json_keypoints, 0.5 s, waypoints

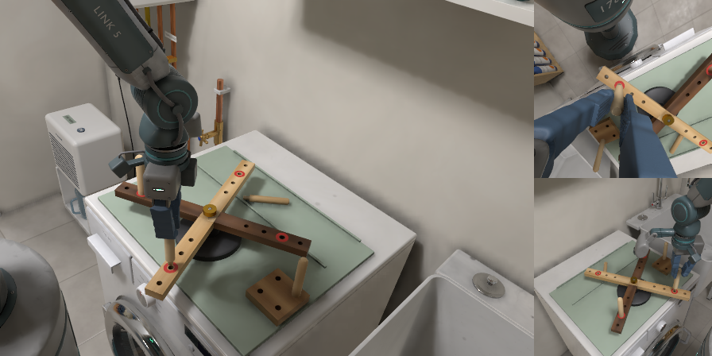R 344 -113 182, 0 0 -100, 81 59 0, 16. Camera -27 -540 716, 67 43 -60, 60 -79 10
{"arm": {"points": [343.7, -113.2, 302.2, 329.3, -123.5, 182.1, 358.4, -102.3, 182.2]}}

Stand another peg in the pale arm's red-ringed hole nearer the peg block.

{"arm": {"points": [344.8, -113.7, 291.7, 336.8, -119.2, 171.7, 353.0, -107.4, 171.7]}}
